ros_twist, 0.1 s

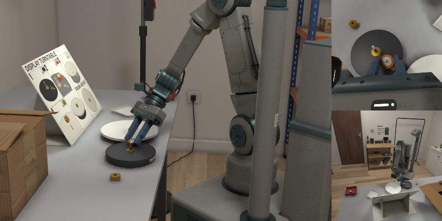R 409 153 48, 1 66 -75, 100 -2 0, 35. Base. Camera -662 1036 580, 69 -66 -30, -69 -73 2

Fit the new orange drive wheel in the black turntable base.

twist: {linear: {x: 0.000, y: 0.000, z: 0.000}, angular: {x: 0.00, y: 0.00, z: 0.00}}
gripper: {position: 0.000}
cmd_vel: {linear: {x: 0.000, y: 0.000}, angular: {z: 0.00}}
